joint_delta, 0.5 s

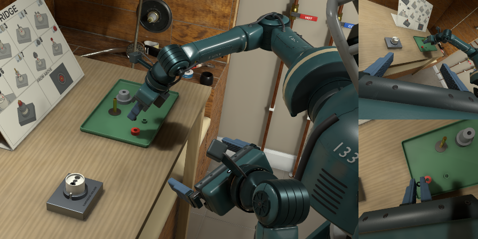R joints 23 85 -30 116 -121 71 60, 437 -454 85, 41 -21 -89, -45 -89 0, 10. L joints 42 20 -20 144 -113 88 36, 340 11 303, 36 -85 -39, -79 -50 35, 110. Torso joints 369. Base. Camera 495 687 870, -13 -81 -57, -99 9 9

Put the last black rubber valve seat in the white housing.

R676251422501394706481498 L501500501500501500500500 B500500500
